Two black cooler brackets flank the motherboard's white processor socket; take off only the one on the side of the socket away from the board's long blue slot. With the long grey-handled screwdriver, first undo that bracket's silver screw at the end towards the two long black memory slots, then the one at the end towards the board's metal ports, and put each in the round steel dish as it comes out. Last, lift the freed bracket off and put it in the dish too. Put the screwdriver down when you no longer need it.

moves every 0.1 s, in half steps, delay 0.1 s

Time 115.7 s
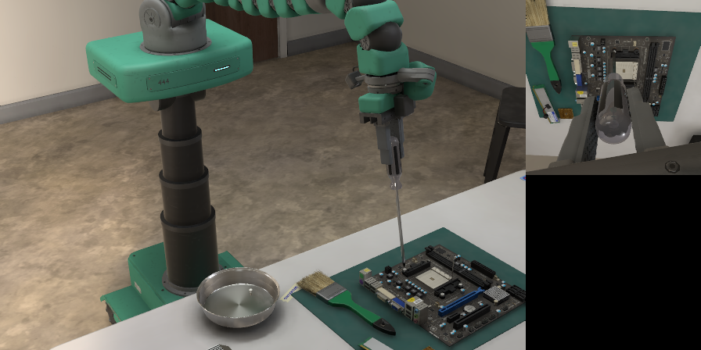C528 R553657555511598485574502568027e517595618

R501496501512612481500
R503496503512612481500
R501496501512612481500
R501496501512612481500
R500496500512612481500
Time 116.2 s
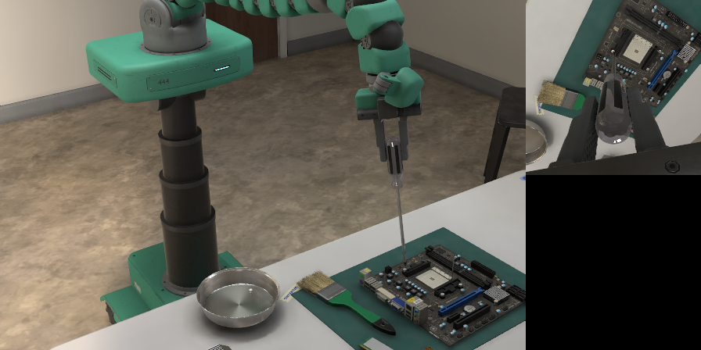C528 R554657555511598484594484470027e517595618

R501496501512612481500
R501496501511608483500
R500496500512596484500
R500496500510580487500e500488497
R499496499507560490500
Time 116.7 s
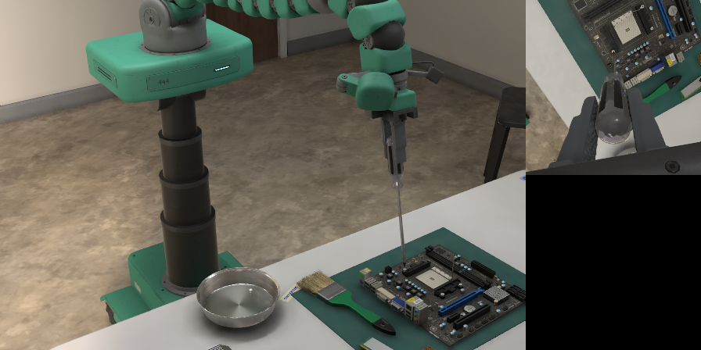C528 R554657555511598485526482405027e517595618

R499496501504540493500
R499498501501520496500
hold
R499494501
hold
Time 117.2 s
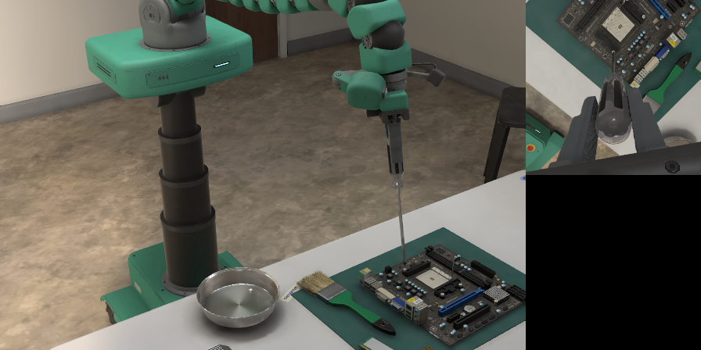C528 R554657555511598484500484401027e518593618

R499496501500500500500
hold
R500498503
R501500504
R500500503
R499500501
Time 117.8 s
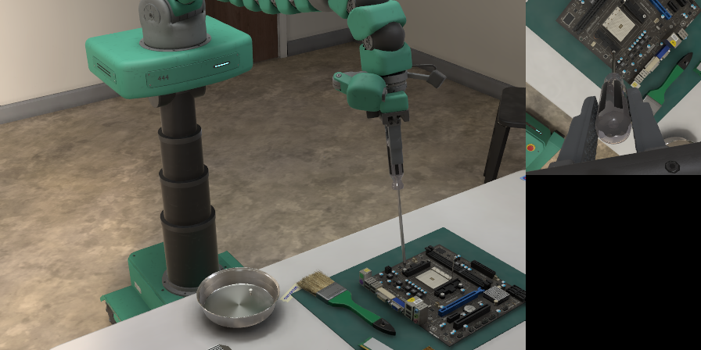C528 R554658555511598484500484401027e518594618

R500502500
hold
R500500500
hold
hold
R499498501499486501500
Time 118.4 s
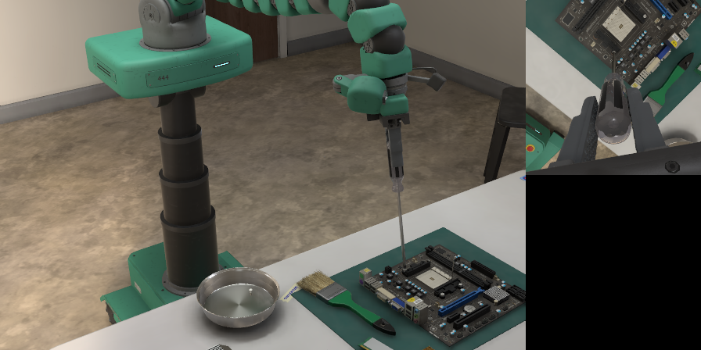C528 R555659555511598484500484401027e518595618

R499500501497464506500
R499500501492432511500e500478497
R499500501489402517500
R497500503488388519500
R497500503488386519500
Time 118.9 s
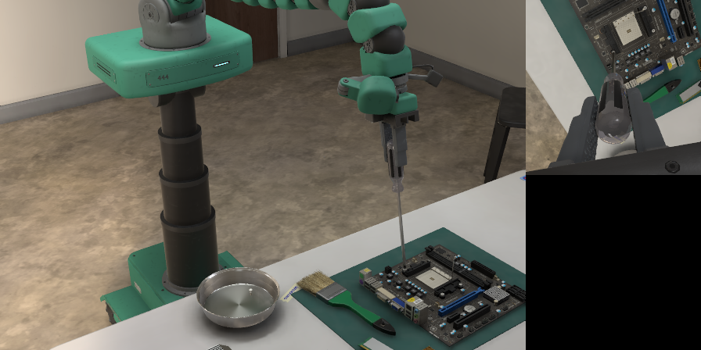C528 R555659555511598484546481414027e517591617

R497500503488386519500
R496500501488384519500
R499500499489384520500
R497500500488386519500
R497500500488386519500
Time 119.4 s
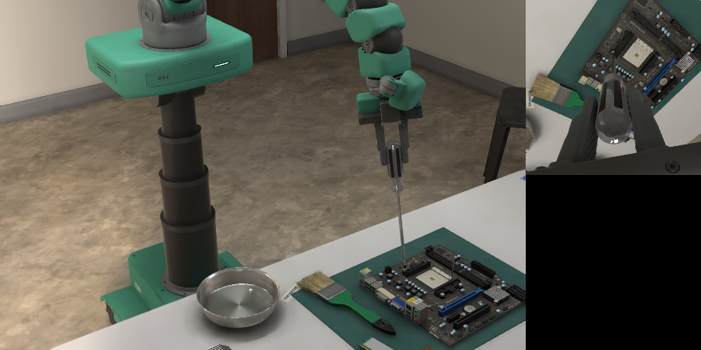C528 R554659555511598484599489503027e513583615

R496500499488386519500
R499500499488386519500
R499500499488386519500
R500498497488384519500
R500498497488384519500
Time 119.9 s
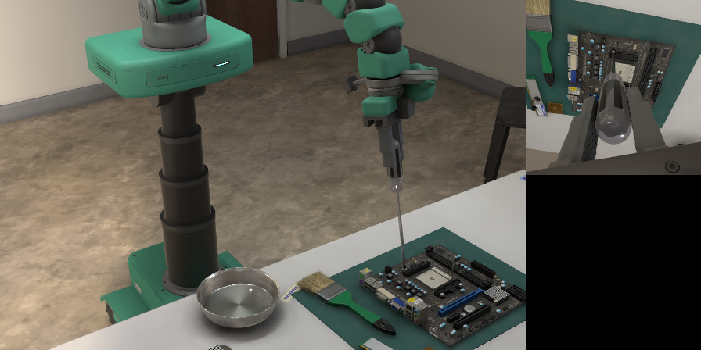C528 R553659555511598484546509588027e509585612

R501498499488386519500
R503498500486386517500
R503498500486384517500
R503498500486384517500
R504498499486386517500
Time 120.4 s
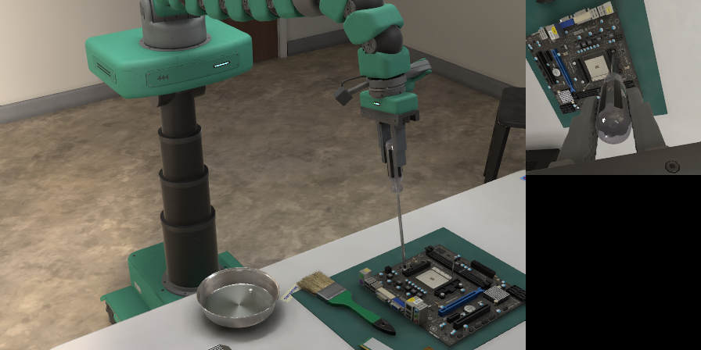C528 R553659554510598484443519580027e506594610

R504498499488386519500
R506498500486384517500
R504498501488392516500
R503492503492432509500
R501486504499482501500
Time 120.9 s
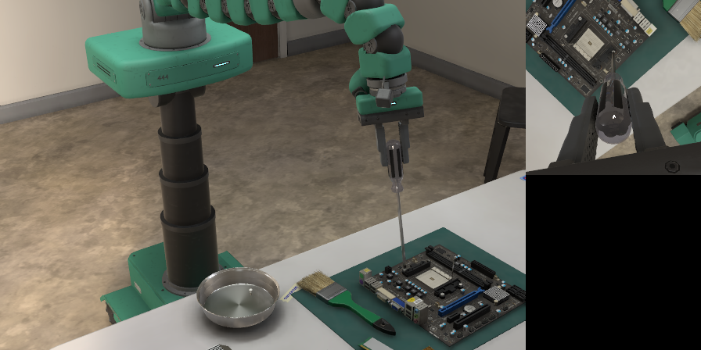C528 R554659554510598484401509487027e507595610

R500484503506542491500e499500499
R497488500510588484500e494498500
R497494500512608481500e496496499
R494496503514612480500
R497496503514612480500
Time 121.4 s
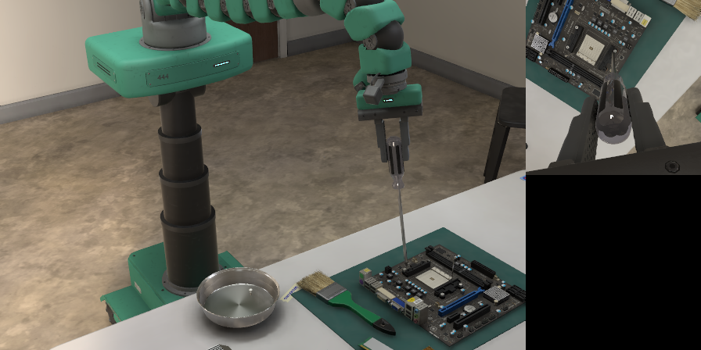C528 R554657554511598484406515530027e506594610

R496494501512612481500
R499498501514612483500
R497498503514616480500
R499494504514618480500
R497494506512618481500
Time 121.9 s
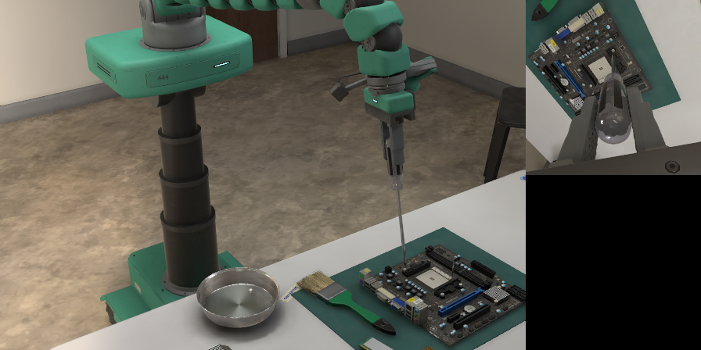C528 R553657554511598485483517597027e507588610

R500496503512618481500
R499496504512618481500
R499492504512616481500
R500496503512616481500
R500498503512618481500
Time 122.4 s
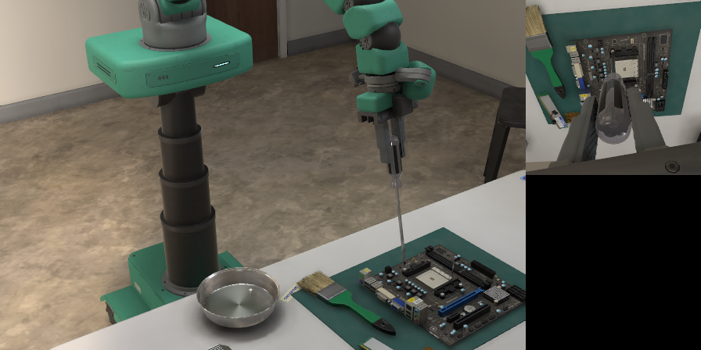C528 R553657555512598485581499559027e511582614

R501498504514618483500
R501498504514618483500
R501496501512618481500
R500494500512618481500
R501494501514616483500
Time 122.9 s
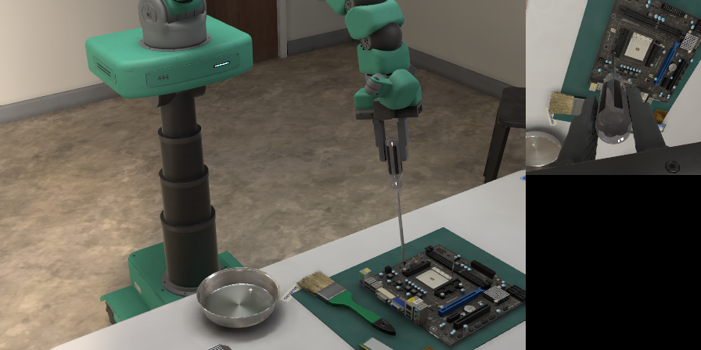C528 R554657556512598485587482454027e515585617

R503496500512608484500
R500498500510594487500
R500496500508572489500
R499498501506552491500
R499496501503532494500
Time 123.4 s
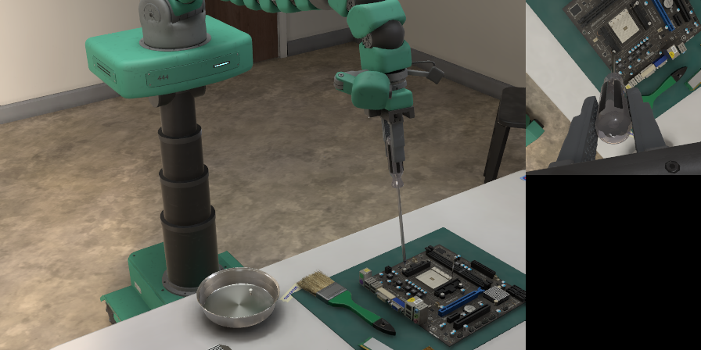C528 R554657555511598485514483403027e518593618

hold
hold
hold
R499498499500500500500
R497502497
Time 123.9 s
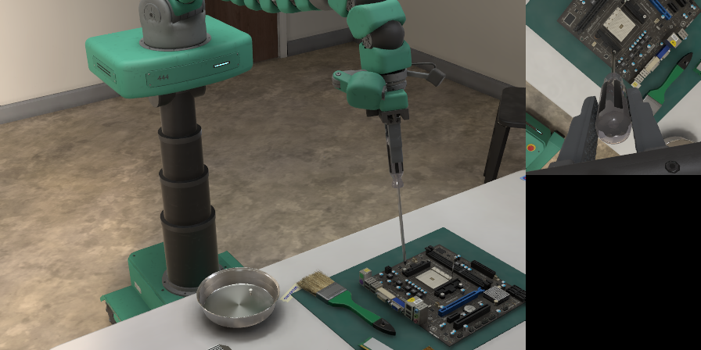C528 R554657555511598484500484401027e518593619

R497504497
R500500500
R500500500
R501500501
hold
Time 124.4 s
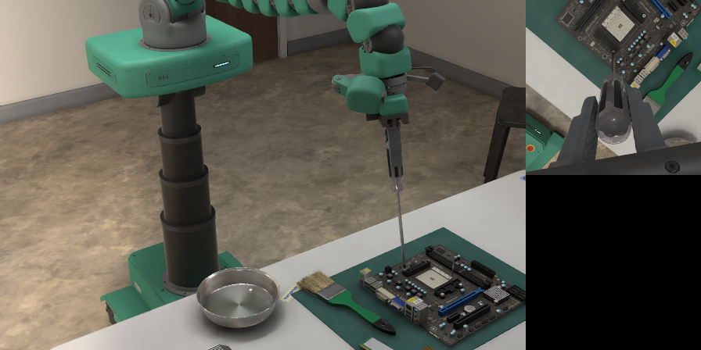C528 R554659554511598484500484401027e517595618

R499498501
hold
hold
hold
hold
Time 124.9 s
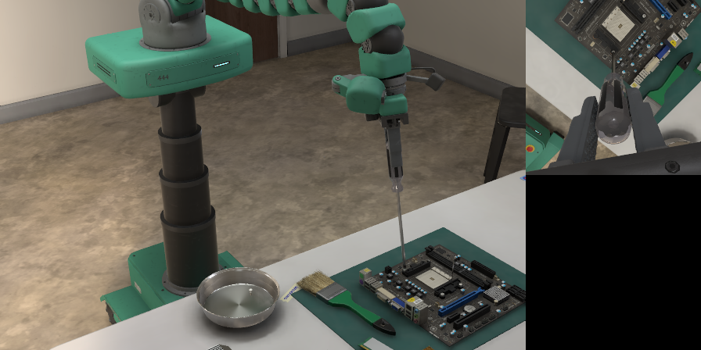C528 R554659555511598484500484401027e517595618

R500498500500486503500
R501500501496464507500
R500500503492430511500e501506504
R497500503488402516500
R497500503488388519500e501486501
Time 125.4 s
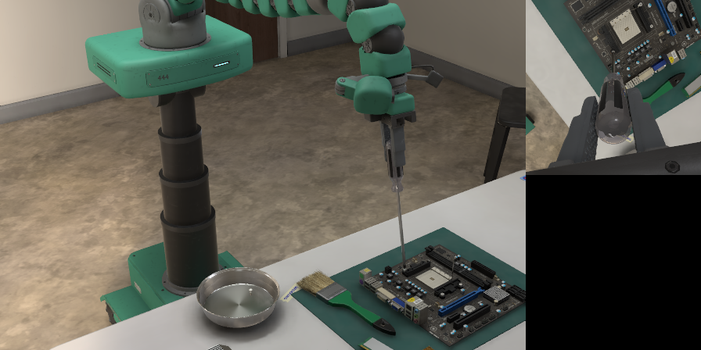C528 R554659555511598484537481409027e517595617

R497500503488386519500
R497500503486384520500
R497500503486384520500
R497500500489386520500
R497500500489386520500
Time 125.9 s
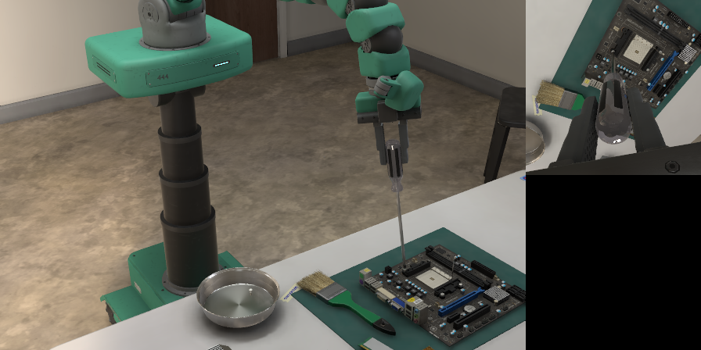C528 R554659555511598484599487492027e516588618

R494500500488384519500
R496500501488386519500
R499500499489386520500
R497500500489386520500
R499500499488384519500
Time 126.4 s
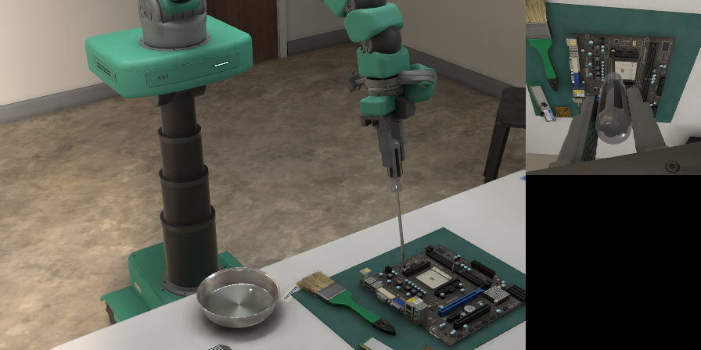C528 R553659555511598484555507583027e512583614

R499500499486384520500
R500500500486386520500
R499500499486386520500
R500498497488386519500
R503498497488386519500
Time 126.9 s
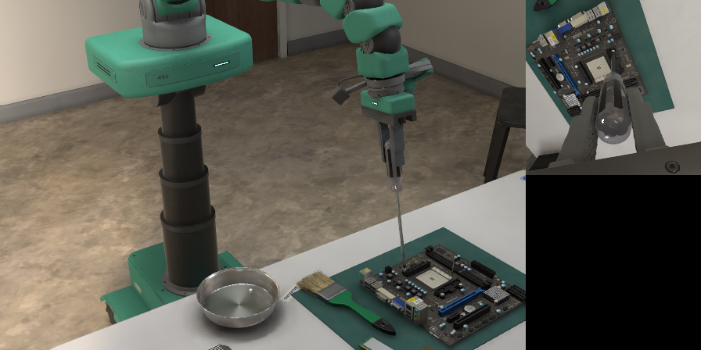C528 R553659554511598484452519585027e508586611

R503498500485386519500
R503498500485386519500
R503500500486384517500
R503498500488392516500
R501492501490432510500
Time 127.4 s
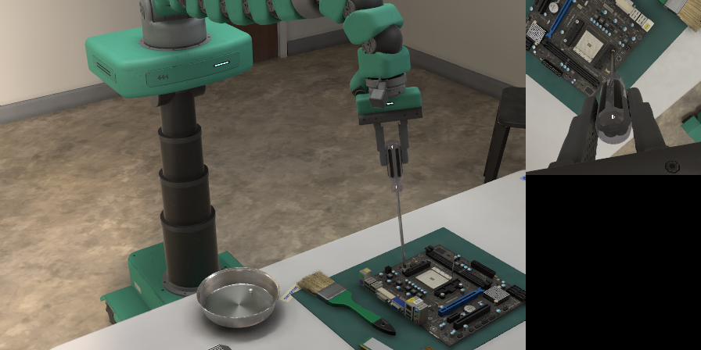C528 R553659554511598485401510496027e506595609

R500486503497482503500
R499484501506542491500e499500496
R499490501510588484500
R496494501512610481500
R497494503514612480500
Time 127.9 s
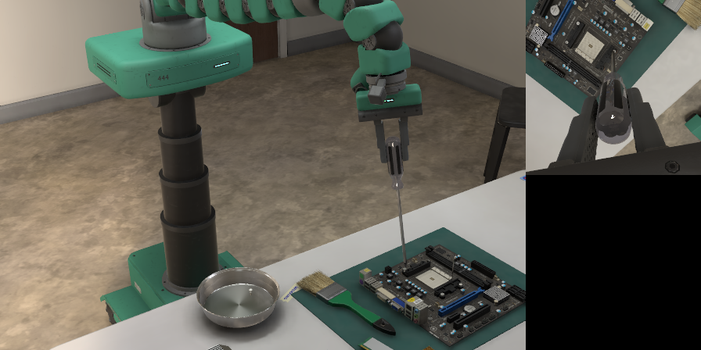C528 R553657554511598484403514520027e506594610

R500496503514612480500
R499498501514616480500
R497496503514618480500
R497492503512618481500
R499496504512618481500
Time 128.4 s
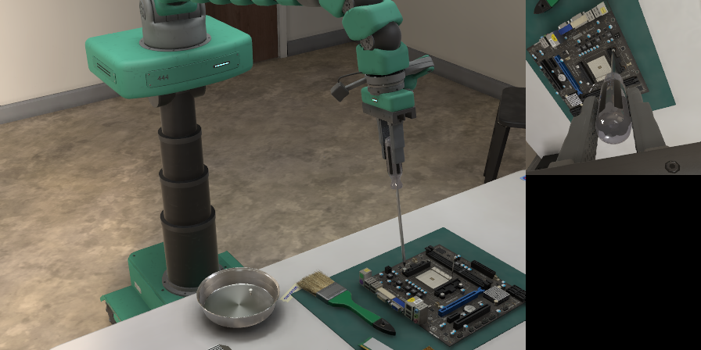C528 R553657554511598485475518595027e507587611

R499496504514616480500
R499494504514616480500
R500494503512618481500
R500498503514618483500
R500496503512618481500
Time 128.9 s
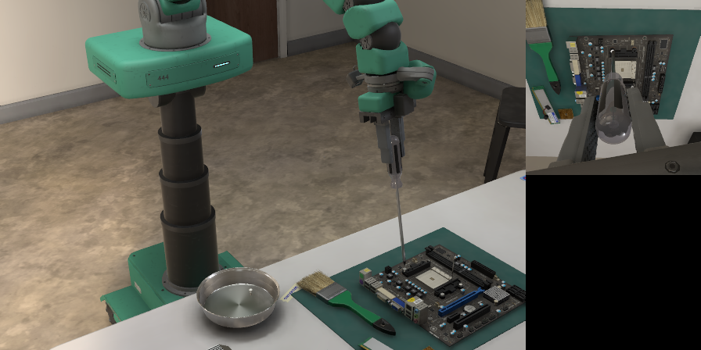C528 R553657555512598485575501566027e511582613

R500498500512618481500
R501496501512618481500
R500496500514618483500
R501492501512618481500e524538515
R500496503512616484500e520544514
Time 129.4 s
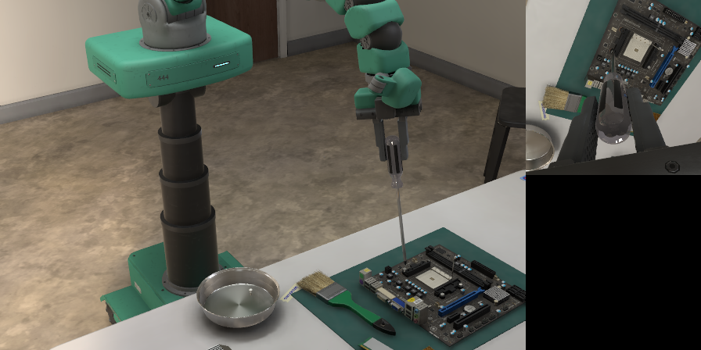C528 R554657555512598485591483462027e515585616

R500496500512612484500
R500498500512602484500
R501496501510592484500
R499498501508574489500
R499496501506554491500
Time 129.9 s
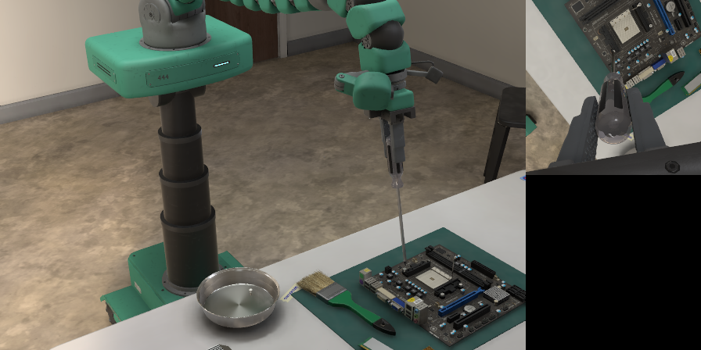C528 R554657555511598484519482403027e517593618

R500496500504530496500
R499494501501512499500
hold
R500496503
hold
